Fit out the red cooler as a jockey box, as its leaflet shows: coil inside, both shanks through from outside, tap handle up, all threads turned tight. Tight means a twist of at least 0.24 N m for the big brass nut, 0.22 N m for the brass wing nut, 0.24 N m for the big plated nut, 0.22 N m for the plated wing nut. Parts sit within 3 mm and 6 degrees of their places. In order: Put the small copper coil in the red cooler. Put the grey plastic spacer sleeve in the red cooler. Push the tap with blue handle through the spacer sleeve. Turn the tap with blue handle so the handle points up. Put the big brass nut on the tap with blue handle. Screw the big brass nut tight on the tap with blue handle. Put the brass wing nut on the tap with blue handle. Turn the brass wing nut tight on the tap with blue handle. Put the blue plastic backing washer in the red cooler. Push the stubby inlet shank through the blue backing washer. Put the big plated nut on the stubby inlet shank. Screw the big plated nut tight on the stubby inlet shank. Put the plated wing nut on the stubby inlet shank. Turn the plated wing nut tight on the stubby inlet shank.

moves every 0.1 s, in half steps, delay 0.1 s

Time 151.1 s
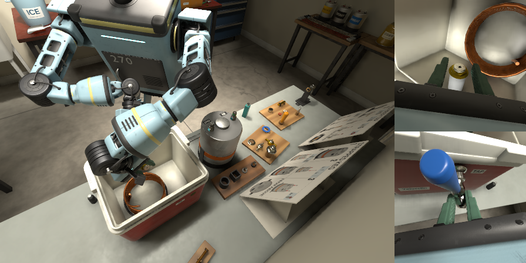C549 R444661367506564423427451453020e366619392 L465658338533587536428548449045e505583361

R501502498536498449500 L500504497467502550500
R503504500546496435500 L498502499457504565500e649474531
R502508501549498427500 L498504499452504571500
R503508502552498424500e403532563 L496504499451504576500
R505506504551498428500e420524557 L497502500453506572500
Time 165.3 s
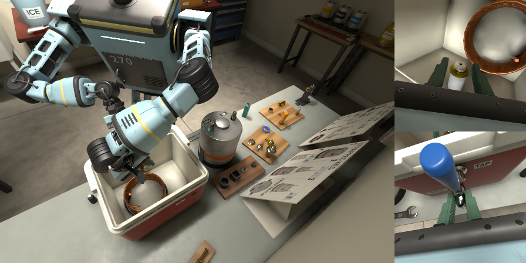C549 R445661367539573444417501444020e346624400 L464658339531588536428547449045e505579361

hold
L500502500
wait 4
L501502498
hold
hold
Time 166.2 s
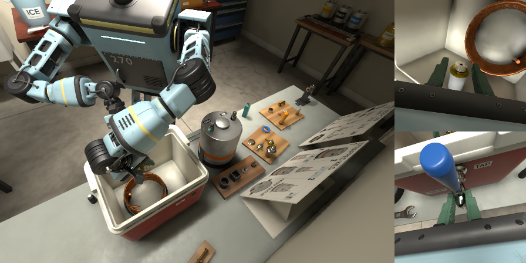C549 R444661367538573443417500444020e347623400 L464658339533587536429548449045e503580361

hold
L500504497488502519500
L499504494478502533475e574472508
R500508500502502501500 L500500497482500527500
hold
hold
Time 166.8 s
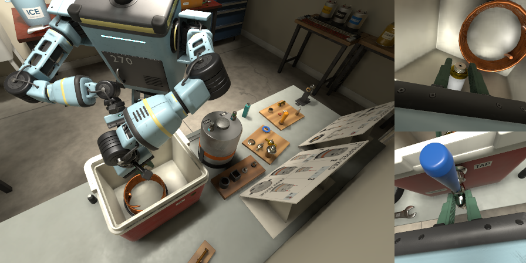C549 R445661367538573443417499444020e347623400 L464659338518595526422530445028e513576362

hold
hold
L498504499488502519500
L497504500476502539500
L497504500467502550500
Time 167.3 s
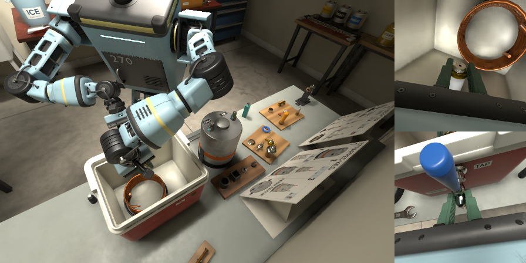C549 R444661367538573443417500444020e347623400 L464659338514597522420524445028e517576363

L496504499465504554500e610504537
L496504499465504554490
L496504499465504556500
L494504501465504556500
L494502501468504553500
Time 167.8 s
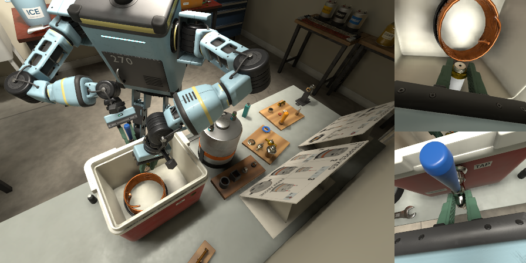C549 R444660367538573443417499444020e347623400 L463659338465593490421465449028e547578374

L496502502477502538500
L495502504487502520500
hold
hold
L495502504502500501517
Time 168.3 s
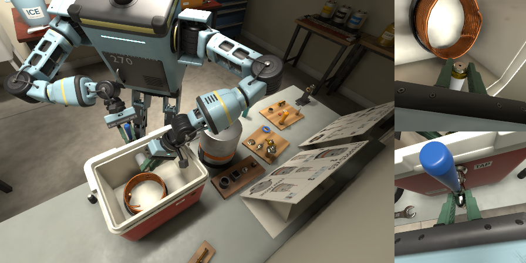C549 R444660367538573443417499444020e347623400 L463658337440576474435435460028e560586383

hold
hold
hold
L501502496502500497500
L501504496512500481500e472474477
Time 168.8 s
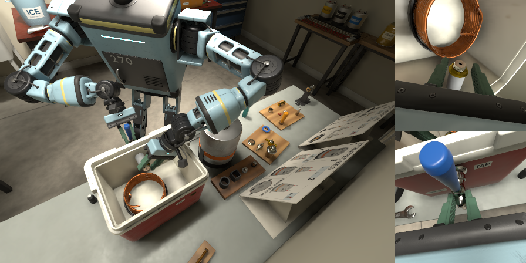C549 R444660367538573443417499444020e347623400 L463658338440576474436435460045e560586383

L502504497526498462500
L504504498541496438500
L506502499551496421500
L503498500553496420500
L502496501548496429500e342486447
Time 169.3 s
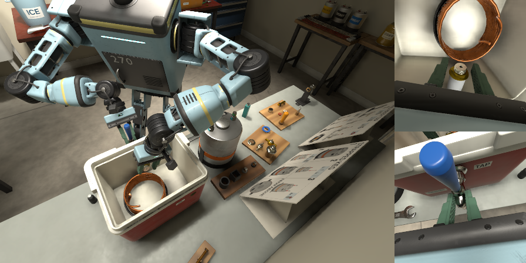C549 R444660367538573443417499444020e347623400 L463660338470595493420471448045e540576370

L500496503538496446500
L500496503525498464475
L502500501513500480500
hold
hold
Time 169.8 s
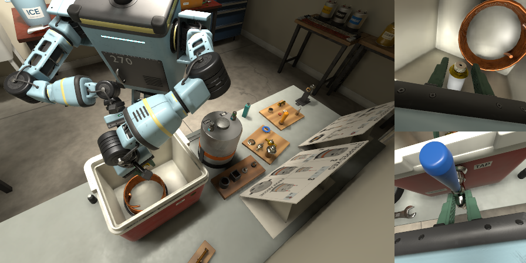C549 R444660367538573443417499444020e347623400 L464659339520594527422532446045e512576362

hold
hold
hold
hold
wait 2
L500502500493500512500
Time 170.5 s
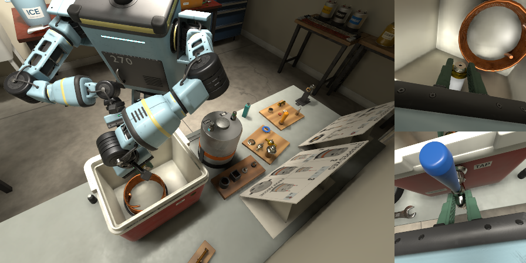C549 R444660367538573443417499444020e347623400 L464659339520594527422532446028e512576362

L500502500485500524500
L500502500480500530500
L498502499478502533500
L498502499478502536500e575494523
L498502499479502534500
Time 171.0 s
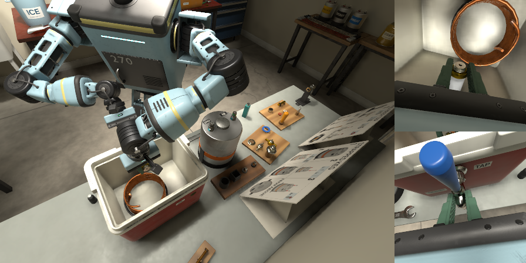C549 R444660367538573443417499444020e347623400 L463659338497599511417503444028e526575365

L498502499486500522500
L497502500493500512500
hold
hold
L498502499493500512500
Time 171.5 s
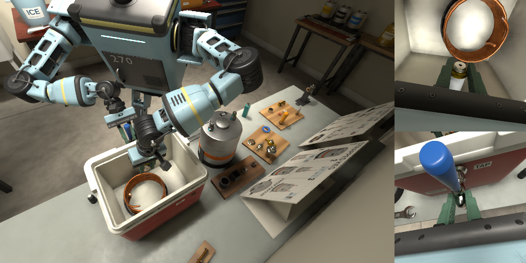C549 R444660367538573443417499444020e347623400 L463659338482598501417486445028e537575369

L497502500485500524500
L497502500479502532500
L497502500479502534500
L497502500479502534500
L496500502480502533500
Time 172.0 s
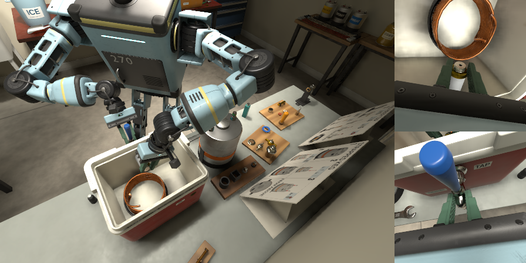C549 R444660367538573443417499444020e347623400 L463659338459590486424458451028e549578375

L496500502485502524500
L496502502493502512500
hold
hold
L496502502500500500517
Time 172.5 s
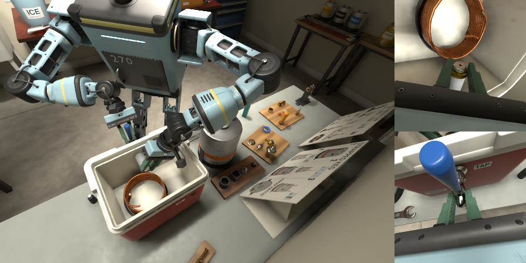C549 R444660367538573443417499444020e347623400 L463659338446581478431443456028e557583380

hold
hold
hold
L501500498502500497500
L502502497513498482500e473476480
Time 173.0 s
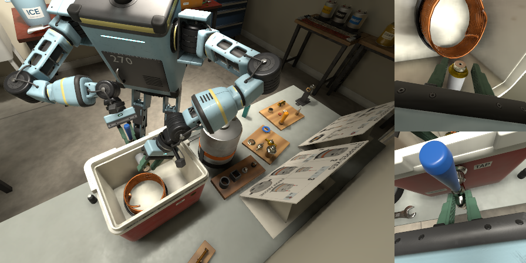C549 R444660367538573443417499444020e347623400 L463659338446582478431443456045e556583380

L502502497526498462500
L502504497541496438500
L504500498551496421500
L502498501554496421500
L500496503549496427500e335504454
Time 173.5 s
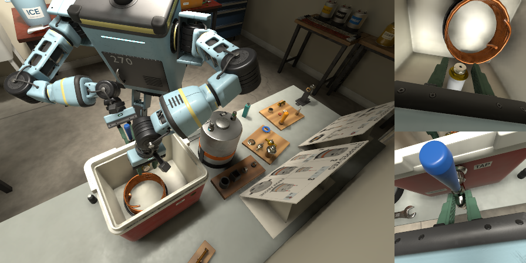C549 R444660367538573443417499444020e347623400 L464659338493599508417498444045e535575368

L500498503538496443500
L502498501526498462475
L502500501516500479500
hold
hold
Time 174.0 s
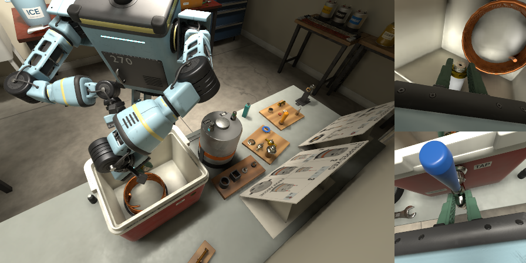C549 R444660367538573443417499444020e347623400 L464659339529589534426543448028e506578361

hold
hold
L501500498492502511500
L501500498483502522490e552476507
L500502500480502530500
L500502500479502532500
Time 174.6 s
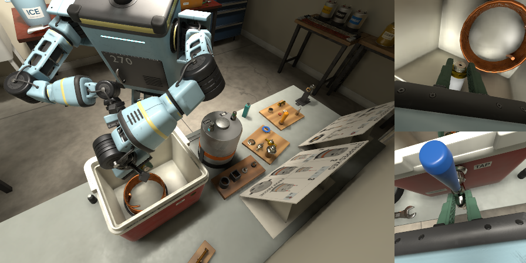C549 R444660367538573443417499444020e347623400 L464659339521594528423534446028e511576362

L500502500478502533500
L500502500479502534500
L498502499486502525500
L500502500493500512500e526496509
L500502500496500505500
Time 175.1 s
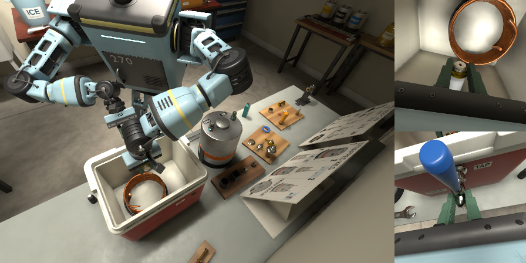C549 R444660367538573443417499444020e347623400 L463659338495599510417501444028e529574366

hold
hold
L498502499493500512500
L498502499484502525500
L498502499479502532500
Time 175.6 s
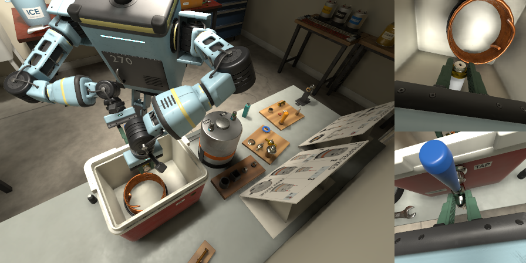C549 R444660367538573443417499444020e347623400 L463659338490599507417496444028e532574367

L497502500478502533500
L497502500478502536500
L497502500478502536500
L497500500484502525500
L497500500491502516500e522504514
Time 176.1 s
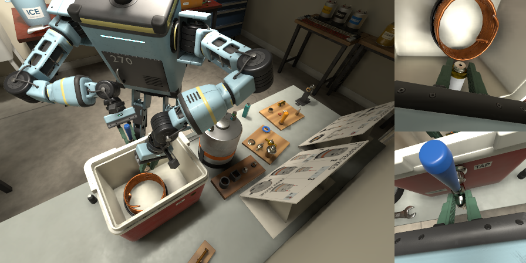C549 R444660367538573443417499444020e347623400 L463659338462592488423461449028e548578375

hold
hold
L499498502498502503500
hold
L499498502496502505500
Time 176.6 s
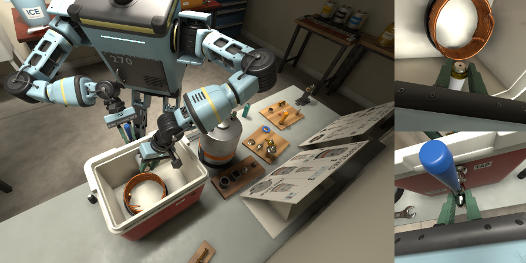C549 R444660367538573443417499444020e347623400 L463659338457589485425456451029e550578376

L496498502492502514500
L496498502486502522500
L496498502482502527500
L497498500481504528500
L497498500486504522500
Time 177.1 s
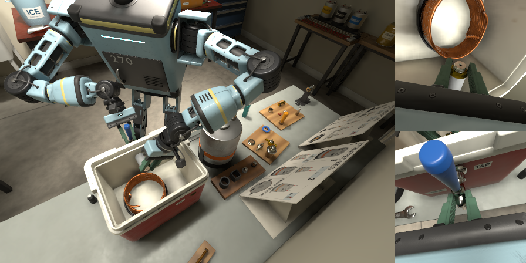C549 R444660367538573443417499444020e347623400 L463659338445580477432441456031e556582379

L497500500490502513500
hold
hold
L495510494499500502500
L495516494
